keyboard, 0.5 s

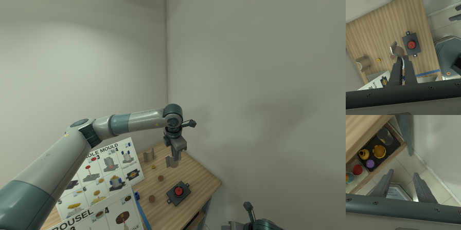R 278 765 244, -14 93 34, 96 21 -17, 56. L 12 449 417, 4 99 16, 46 12 -88, 6. Base. Camera 1547, 0 45 89, 100 0 0

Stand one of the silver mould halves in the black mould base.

L> d35 f108 s28 k7 q8 j2 x6
